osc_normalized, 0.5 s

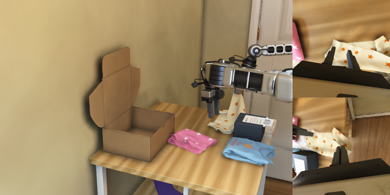R 508 -234 105, 17 37 -91, 51 -82 -24, 2. L 503 -31 52, -11 -3 -99, -3 -100 4, 37. Base. Camera -257 1237 652, 64 -69 -34, -74 -68 0

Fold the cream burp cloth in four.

[0.062, 0.039, -0.009, -0.018, 0.009, -0.076, 1.00, 0.011, -0.029, -0.198, -0.019, 0.055, -0.027, 0.33, 0.000, 0.000, 0.000]
